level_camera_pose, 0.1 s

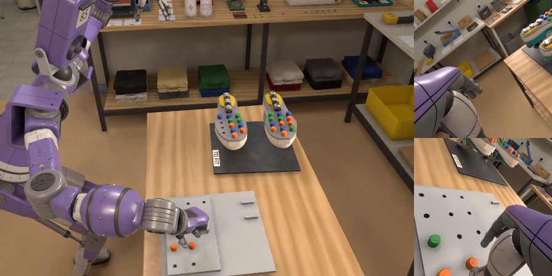R -52 855 682, 2 100 3, 67 -4 74, 22, tips 15 21 125, 15 73 125, 6 43 74, -10 40 66. L -223 553 1521, 0 100 0, -100 0 -10, 96, tips 15 12 123, 21 -106 124, 4 -106 125, -13 -107 122. Base. Camera 911, -1 60 80, 100 1 0
R487714420502600503567496574022t500500500i500500500m500500500r500500500 L444638630500600500400500490096t500500500i500500500m500500500r500500500 B500500500

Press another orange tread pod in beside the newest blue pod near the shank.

R487718420502600503567497574014t500506500i500495500
